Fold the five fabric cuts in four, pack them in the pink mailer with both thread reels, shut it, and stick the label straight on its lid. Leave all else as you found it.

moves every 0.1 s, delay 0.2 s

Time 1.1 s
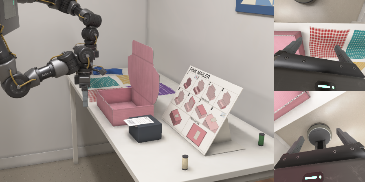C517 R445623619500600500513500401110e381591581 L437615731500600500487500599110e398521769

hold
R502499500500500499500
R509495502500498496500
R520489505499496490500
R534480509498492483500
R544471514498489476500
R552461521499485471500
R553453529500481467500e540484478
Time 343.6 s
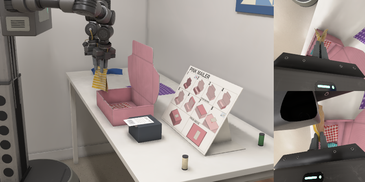C517 R456606689492598515588500548008e441514627 L447607705508599485588500548003e453521772

R500499502 B500500451
B500500462
L500500502 B500500474
R501500502499499500500 B500500485
L501500503500499500500
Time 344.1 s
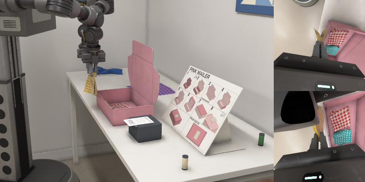C517 R446606670495599516595500532008e422513612 L440607687506599484595500532003e458521753

L501500502
hold
hold
hold
hold
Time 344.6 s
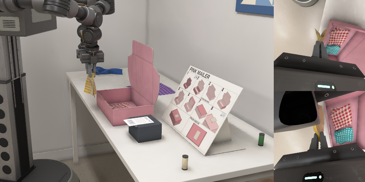C517 R446606670494599516595500532008e421513612 L440607688506599484594500533003e458521752

hold
R500501501
R500502500 L500501500
R500504500 L500503500
R500505499 L500505500
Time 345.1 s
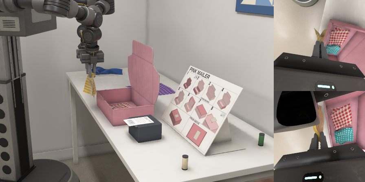C517 R446607670495599516595500532008e421514612 L440607687506599484594500533003e458521752

R500507499 L500507500
R500509499 L501509499
R500511499 L501511499
R501512499 L501512499
R502513498 L501513499
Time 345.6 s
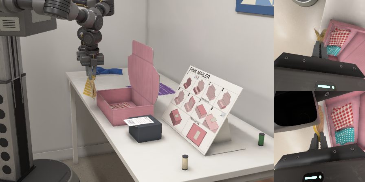C517 R446611670494599516595500532008e421516612 L441611687506599484594500533003e458524752

R502514498501500500500 L501514499
R502515499 L501515499
R502515499 L502515499
R502515499 L502515499
R503514499 L502514500
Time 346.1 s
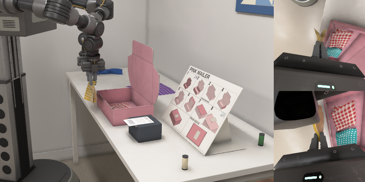C517 R447619669494598516595500532008e421522612 L441619686505599484594500533003e456529751

R503512500 L503512501
R504511501 L504510502
R508509503 L508509503
R512507505 L512507504
R516506506 L516506506
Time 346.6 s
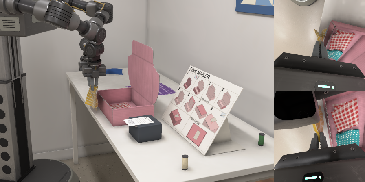C517 R450624669494598516595500532008e422526615 L444624687506599484595500533003e456533752

R518505507 L518505507
R519505507 L519506507
R519506507 L518506507e504498509
R518507505 L518507507
R516508505 L516507506
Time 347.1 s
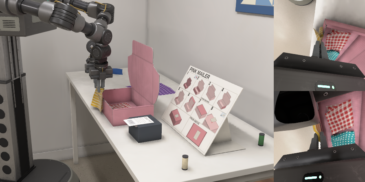C517 R458627672494598517595500532008e426528622 L452627690505599484594500533003e458534756

R514508505500500499500 L514509505500500499500
R514509505 L514510505
R514510505500500498500 L514510505500500498500
R514511505 L514510505
R514511505501500498500 L514510505501500498500
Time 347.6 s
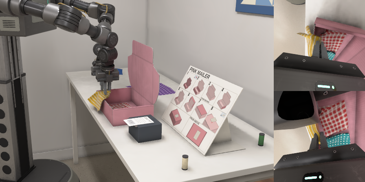C517 R466632675495598517595499532008e429531629 L460632692507598484595499533003e458536758

R514511504501500498500 L514511505
R514510504501500498500 L514510505500500498500
R514510505500500498500 L514510505500500498500
R514510505500500498500 L514510506501500498500
R514510505500500498500 L513510505501500498500
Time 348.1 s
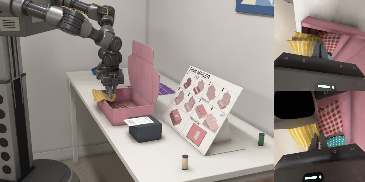C517 R473637678498598518594496533008e430535636 L467637695510598485594496533003e458538759

R514509505501500497500 L514509505501500498500
R515509505501500497500 L515509505501500498500
R514509505501500497500 L514509505500500498500
R514508505 L513508505500500497500
R513507505500500498500 L513507506501500497500
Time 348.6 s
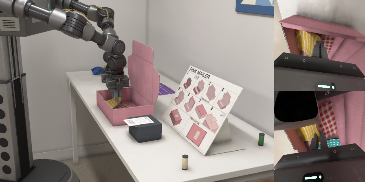C517 R480642680502598519594492533008e431540644 L474642697513598486594492533003e456541758

R512506504500500497500 L512506505501500497500
R510505503 L510505504
R509505502501500498500 L509504503501500498500
R508504503501500498500 L508504503501500498500
R507503502 L507504502
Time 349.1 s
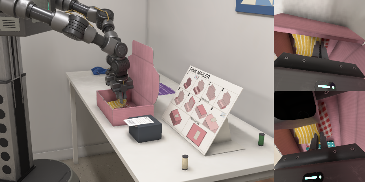C517 R486645682505598520594488533008e432543651 L480645699517598488594488533003e456543758

R506502502500500498500 L505503502500500499500
R504502502 L503502502500500499500
R502502501 L502501501
R501501500 L502500501
R501500500 L501500500
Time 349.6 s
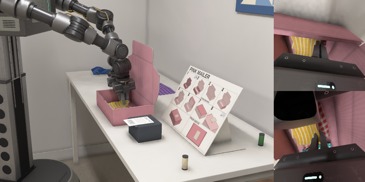C517 R488646683507598521594486533008e432545655 L482646700518598488594487532003e455544758

Le500497497
R500500500
hold
hold
hold
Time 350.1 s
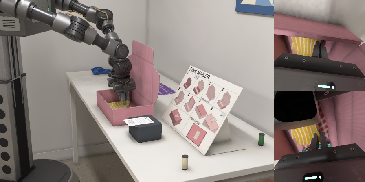C517 R488646683507598521594486533008e432545655 L482646700518598488594487532003e455543757

R503500501501500498500 L503500502501500497500
R506501502502500495500 L506501503502500495500
R507502503503500494500 L507501503503500493500
R507501502503501494500 L507501502502500494500
R505500501 L505501502501500496500
R503500500
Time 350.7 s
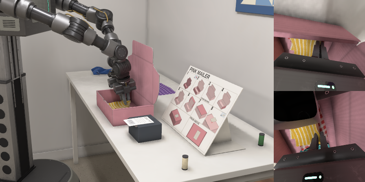C517 R491647684513596523593480532008e431546652 L485647701525596490592479532003e455543756

hold
hold
hold
hold
hold
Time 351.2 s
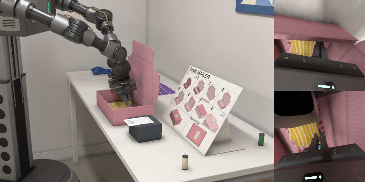C517 R492647684515596524592478531008e431546651 L486647702527596491592477532003e455543756

R499499499
hold
hold
hold
R500500499500500500519 L500500500501500500523
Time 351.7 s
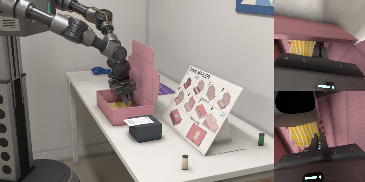C517 R491647684515596524592478531008e431546651 L486647701527596491592477532003e455543756

hold
hold
R500500501
hold
hold
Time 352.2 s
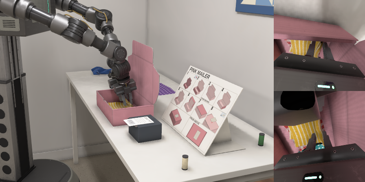C517 R491647683515596524592478531027e431546651 L486647702527596492592477532026e454544755

hold
hold
R500500500500500499500 L500499500500501499500
R502500501500500498500 L502499501
R505499502500500497500 L504499502501501497500
R508499503501500495500 L507499502501500496500
